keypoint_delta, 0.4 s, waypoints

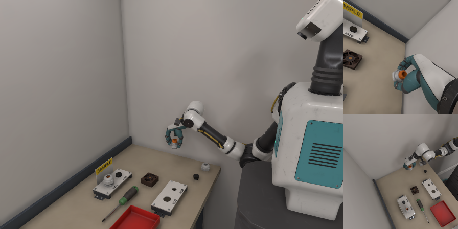R 18 561 1032, 0 100 0, -76 0 65, 37, tips 15 21 124, 23 73 125, 7 73 125, -10 43 55, -22 42 51. Base. Camera 693, 0 37 93, 100 -1 0

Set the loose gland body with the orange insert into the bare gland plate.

R500501503489501509512501490t501517497i499492498m500492498r500499500l500500500 B493524500
